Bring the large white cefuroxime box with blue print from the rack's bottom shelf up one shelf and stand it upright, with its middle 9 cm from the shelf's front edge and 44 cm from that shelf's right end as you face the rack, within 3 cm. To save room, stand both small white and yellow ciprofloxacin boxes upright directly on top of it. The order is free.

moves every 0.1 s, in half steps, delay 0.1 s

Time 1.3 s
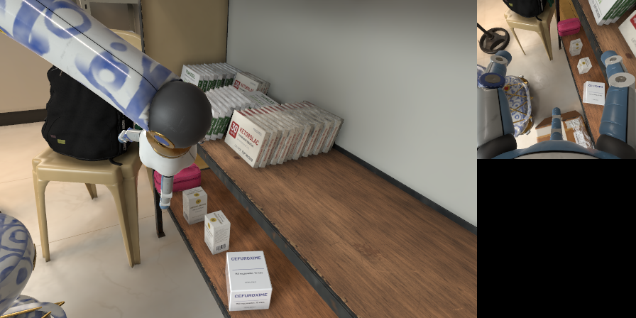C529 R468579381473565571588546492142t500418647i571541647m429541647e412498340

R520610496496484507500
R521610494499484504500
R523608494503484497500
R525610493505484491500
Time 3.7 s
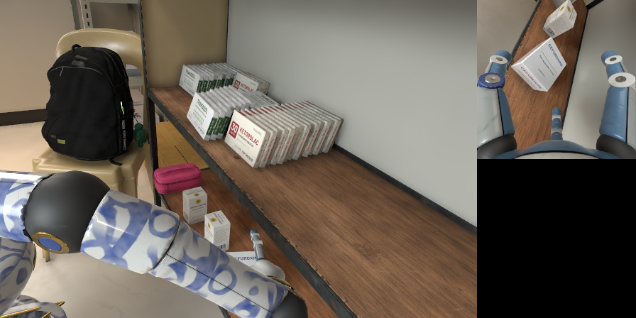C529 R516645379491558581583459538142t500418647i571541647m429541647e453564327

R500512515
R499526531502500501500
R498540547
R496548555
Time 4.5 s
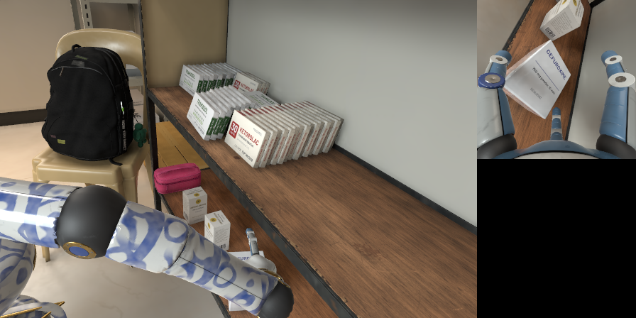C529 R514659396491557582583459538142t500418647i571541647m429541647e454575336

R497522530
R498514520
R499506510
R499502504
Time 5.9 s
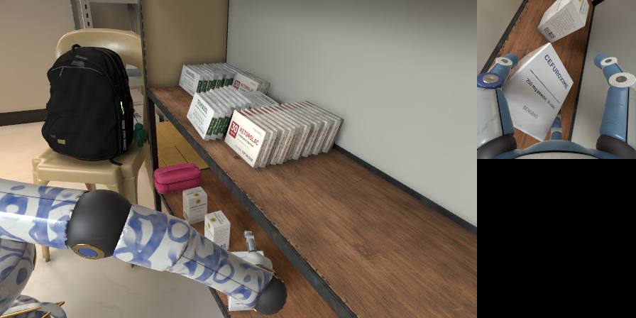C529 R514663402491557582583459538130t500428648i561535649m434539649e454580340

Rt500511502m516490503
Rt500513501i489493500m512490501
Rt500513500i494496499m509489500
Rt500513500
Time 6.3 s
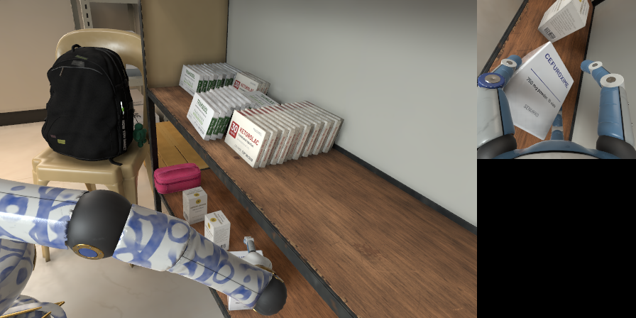C529 R514663402491557582583459538106t500433649i544525651m445536650e454580340

Rm508487501
Rt500507501i503502500m505489502
Rt500502501i509505500m501491501
Rt501499500i512507499m497494500
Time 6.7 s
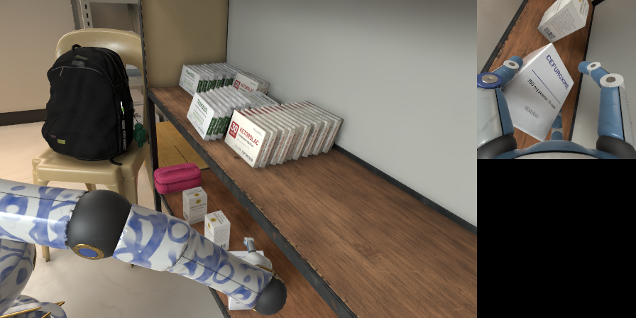C529 R514663402491557582583459538106t500434648i543525650m443536649e454580340

Rt501498500i512507499m495496500
Rt501504501i504502499m500494501
Rt501512501i492496500m510490502
Rt501514501i488493500m514489502
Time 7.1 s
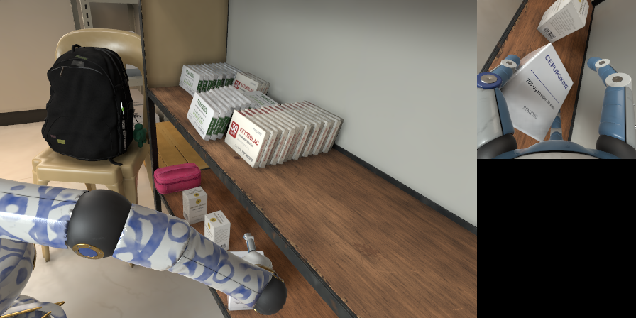C529 R514663402491557582583458538118t500431648i553531649m439534649e454580340

Rt501515500i485491498m518486500
Rt501517500i489494498m517486500
Rt501517500
Rt501515500m515485500
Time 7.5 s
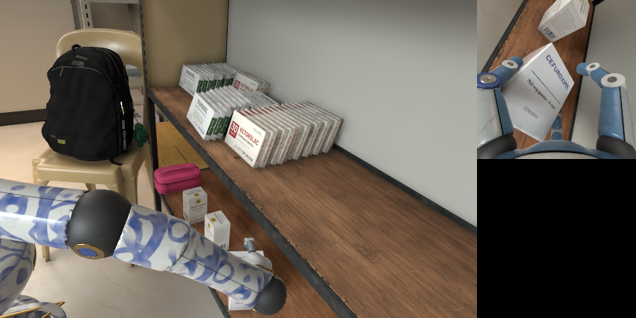C529 R514663402491557582583459538101t500435648i538522648m443535648e454580340

hold
Rt501513500i501500500m515482501
R500496500
hold
hold
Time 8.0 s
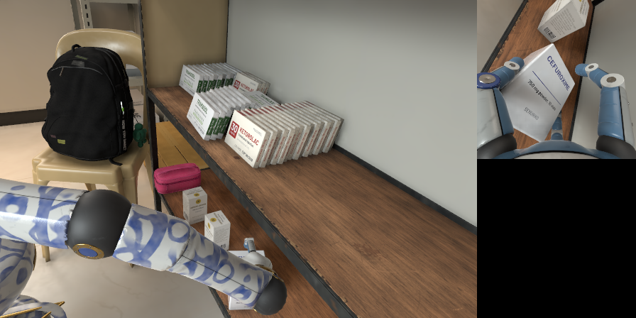C529 R514663402491557582583459538100t500436647i537521648m442535647e454580340

hold
R500484500
R497468497
R489452488500502500500
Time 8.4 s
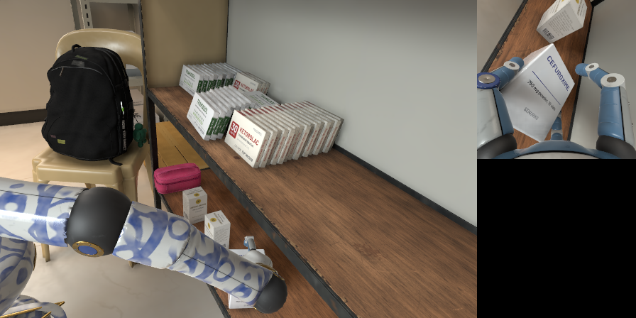C529 R514662402491557582583459538100t500436647i537521648m442535647e454579340

R478438476500506500500
R461426463500516500500e484372451
R446420450500528500500
R438420443499536502500
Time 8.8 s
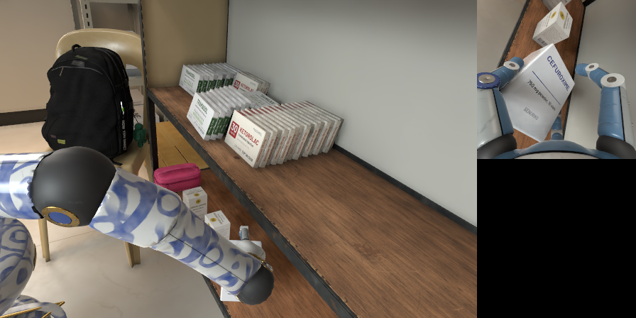C529 R508648396500557582586458529100t500436647i537521648m442535647e453559333

R438420441499536502500
R440420442499536502500
R444420445499536502500
R447416448499538502500
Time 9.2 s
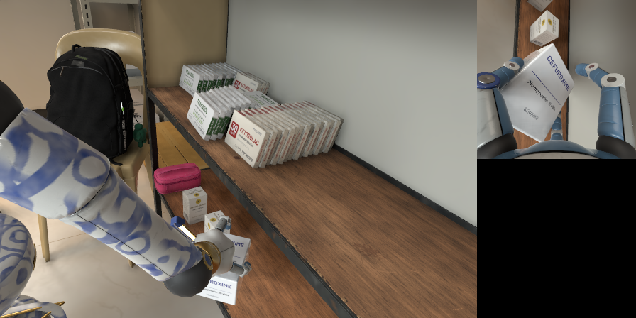C529 R496631384523557579591458504100t500436647i537521648m442535647e440532316

R453414450500536500500
R459410450502536501500t501514501m515482501e404406500
R463406451502536501500e398404525
R470400455500534500500e392408546
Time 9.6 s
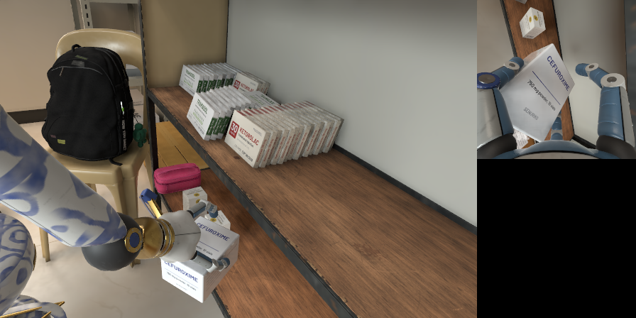C529 R488615374542557571589458481100t500436647i537521648m442535647e420512310

R479398458500532500500
R488396463500530500500
R498392466502528501500
R511390470502526501500
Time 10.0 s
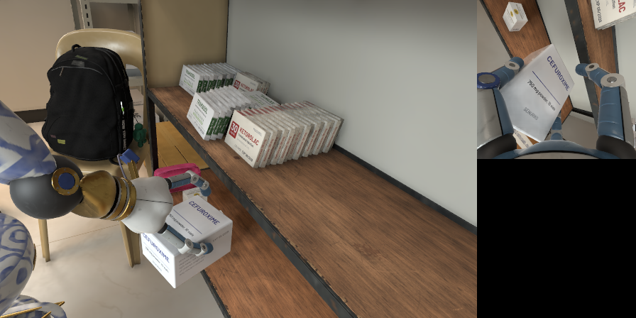C529 R483591363559558556581459458100t500436647i537521648m441534647e396494323

R525390474501524498500
R543396482501520498500
R560406489501518498500
R576420496501514498500
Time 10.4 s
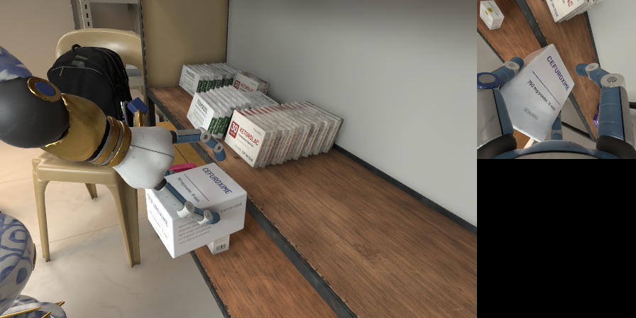C529 R490568358568558546572459445100t500436647i537521648m441534647e380488338

R590436507501512498500
R602460515500510500500
R606480522501508498500
R609496527
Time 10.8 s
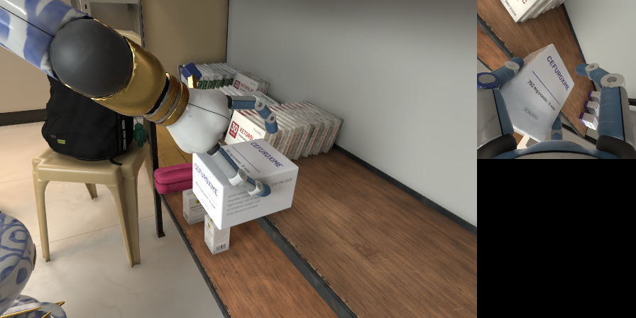C529 R510557360571558540568459439100t500436647i537521648m441534647e388489334

R606506530
R595512531
R580516531
R563520526
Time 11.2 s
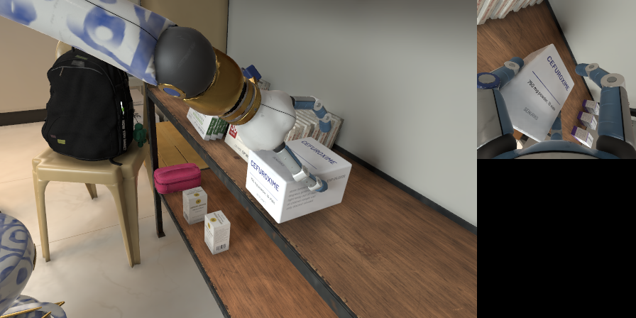C529 R529559365572558539567459438100t500436647i537521648m441534647e408497330

R548522521
R529520513
R516518509
R505510504
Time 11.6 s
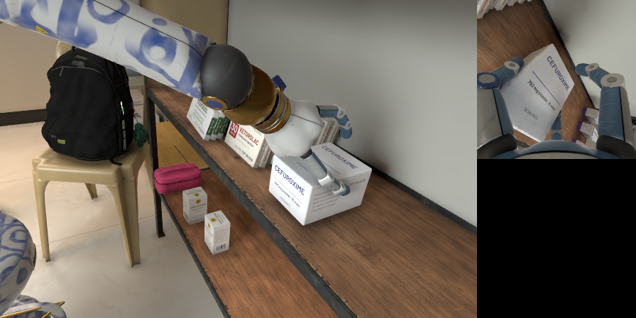C529 R540564370572557539567458438100t500436647i537521648m441534647e418503333

hold
hold
hold
R500500500
R500502500
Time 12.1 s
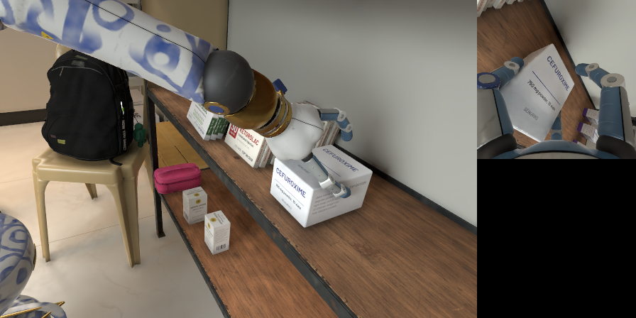C529 R541565370572557539566458438100t500436647i537521648m441534647e419504333

R498504499498500499500
R496506501
R498506501499500498500
R498508499
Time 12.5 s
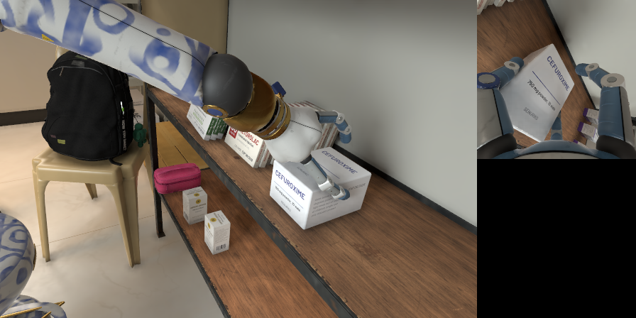C529 R541566371573557539566457438100t500436647i537521648m441534647e419504332

R498508499
R500508500
R500498500
hold
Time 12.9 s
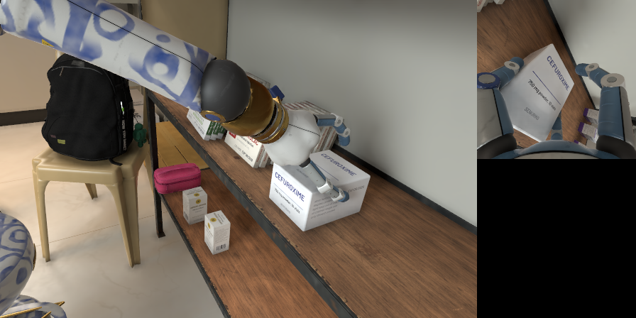C529 R540567371573557538566457439100t500436647i537521648m442535647e420504331

Rt501514501m514481501
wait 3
Rt501513501m515484501
R500500500t501506501m507492501
Rt500499500m500500501
Ri501501500m499500500
Rt500499500i502501500m499500500
Rt500499500i503502500m499500500
Rt500497500i504502500m498500501
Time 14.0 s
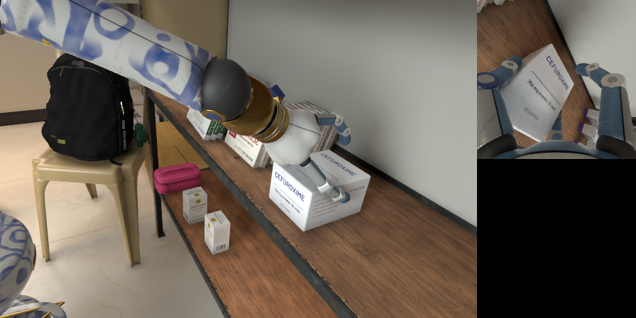C529 R541567371573557538566457439104t500433647i538522648m440537647e420504332

Rt500492499i512507499m491503500
Rt500490499i520512499m488505499
Rt500488500i527516499m489504498
Rt500490500i523513499m493502498
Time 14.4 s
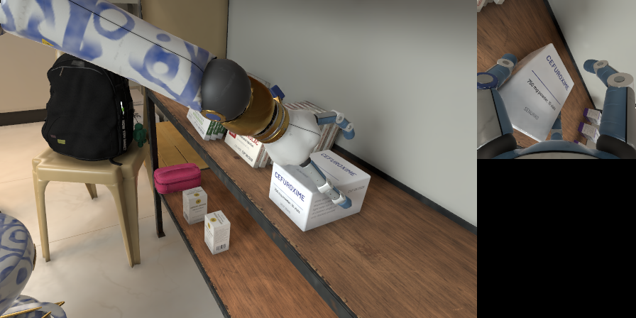C529 R541567371573557538566457439130t500424646i553530647m429542646e420504332

Rt500496501
Rt500499500m498500500
Rm500499501
hold
Rm503498502
Rm504498501
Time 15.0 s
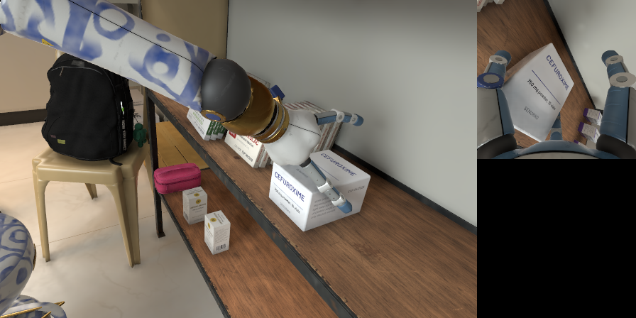C529 R541567370573557538566457439142t500417646i571541646m424543645e420504332

Rm504497502
Rm504498501
Rt500502500i499500500
R491494495t500507500i494497500
R479484487t500512500i489494500
R460470479t500512500i490494500
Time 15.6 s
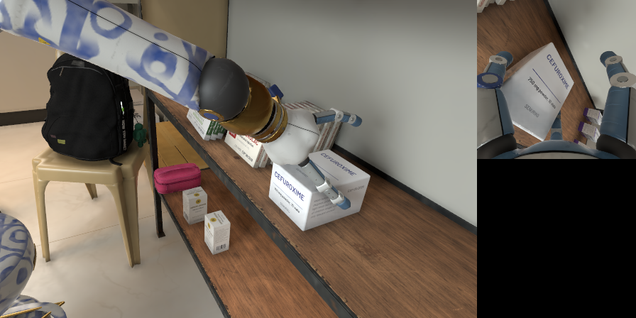C529 R539566370573556539566457439142t500422646i568539647m430541647e419504331

R442462472t500510500i490494500m499500500
R422470476495498503500t500507500i490494500
R406490486487494509500i496498500
R399514501482490511500t500504500i496498500
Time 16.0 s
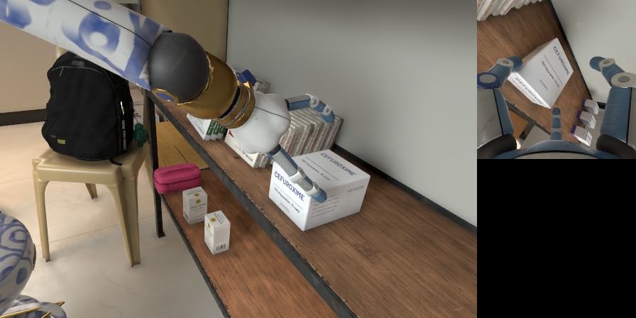C529 R525560365572558538567456440124t500435646i555531647m429541647e407496329

R400536511480486511500t500504500i497498500
R406552521478484510500t500505500i497498500
R412560529476484509500t500496501i496498501m506497502
R417566533477484508500t500501501i490494500m514493503
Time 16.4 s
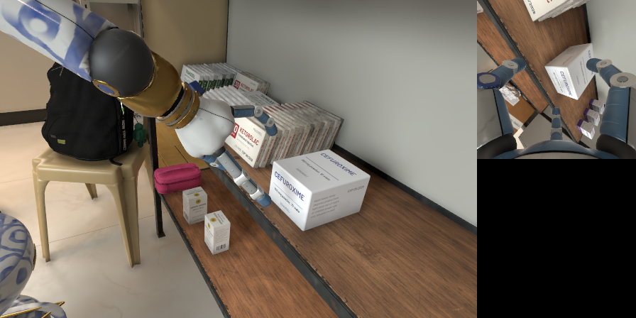C529 R505568368565568535575452454119t500440646i552530647m429541647e393490335

R420570536477482506500t500498500i500500499m504498500
R425574540480480504500i502501499m505497498
R431576542480480504500t500500499i505503500m504497498
R436578545481478500500m507496498
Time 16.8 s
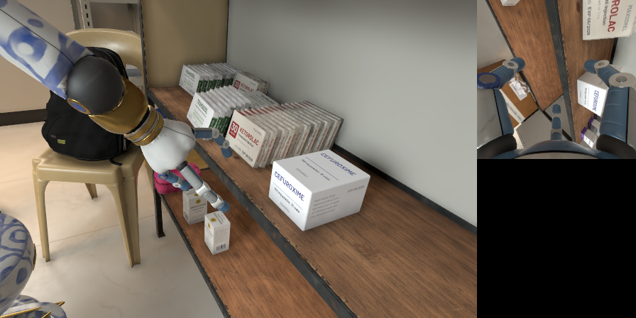C529 R488583376559574532581448472112t500437647i549528646m438536648e387489339

R441580549482478499500t500503500m508495499
R447582551482480497500i496498500m502499500
R453584557485478493500t500509501i488493500m508496502
R459584559486478490500t500501500i501500500m504498500
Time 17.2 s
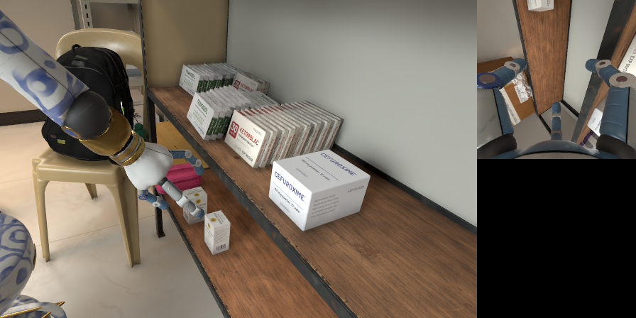C529 R476601387556577530582443493104t500440647i549529647m445532647e395491337

R465584560487478488500t500502500i497498500m508496500
R468584563490480486500t500497500i507504500m500500499
R474586563490482484500
R478586564491482483500
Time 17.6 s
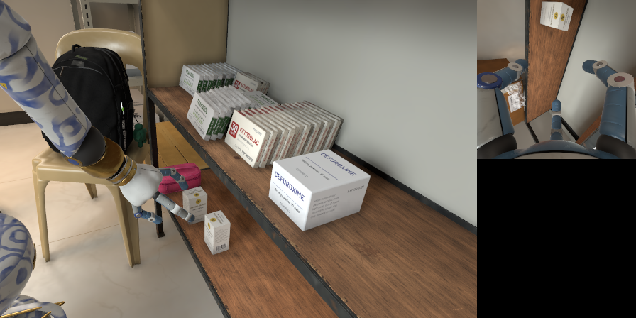C529 R469619400558575532576436511098t500442647i548528647m451529647e417502336

R482586566491482483500
R488588567493484481500
R492590567494486479500e572616579
R499580558496490480500e554610571
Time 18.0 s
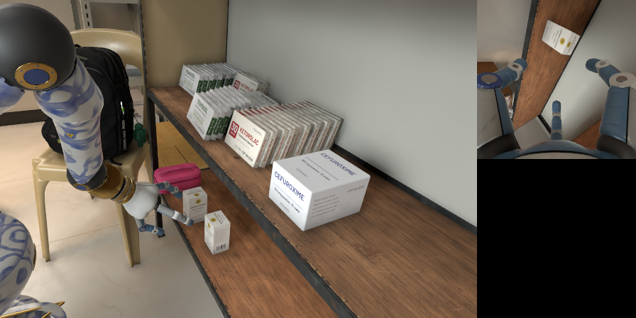C529 R465638414564568536564428524102t500441647i551529647m449530647e438523349

R506566548499492483500
R514550536500494487500
R520534525499496489500
R515518511
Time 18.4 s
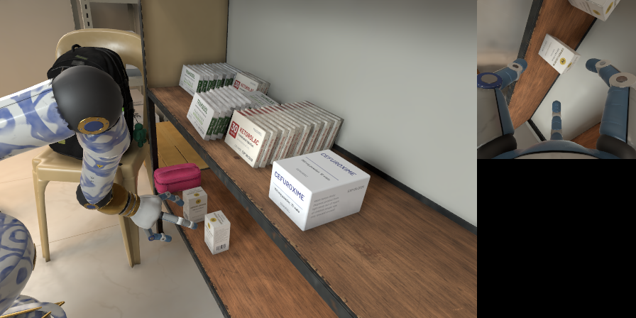C529 R467651424569562538554421529102t500441647i551529647m449530647e446542362

R507506504
hold
hold
R501500498
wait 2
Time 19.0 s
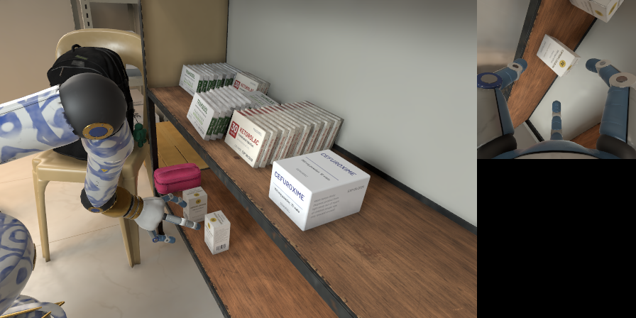C529 R468652425570560539553420529102t500441647i551529647m449530647e447545364

R501500498
hold
hold
R502502501
R512510508
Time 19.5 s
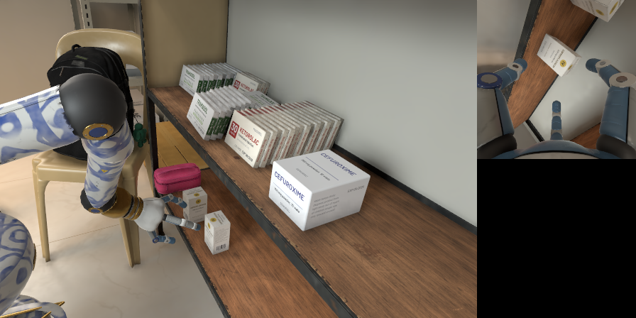C529 R468653425570560539553420529102t500441647i551529647m449530647e447545364

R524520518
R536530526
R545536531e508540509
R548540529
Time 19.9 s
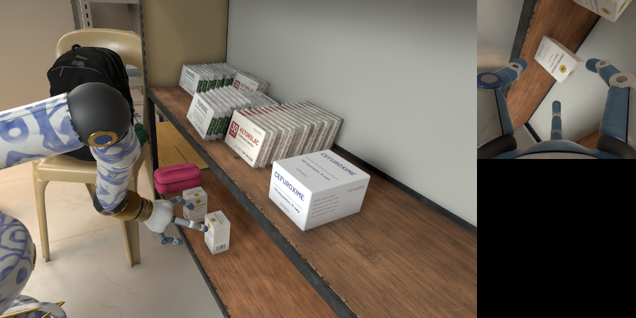C529 R474658429570560538553420529102t500441647i551529647m449530647e448549366

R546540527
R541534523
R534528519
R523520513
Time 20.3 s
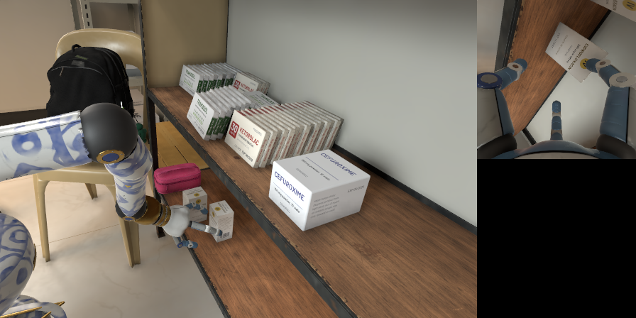C529 R484666435570560538553420529102t500441647i551529647m449530647e449558369

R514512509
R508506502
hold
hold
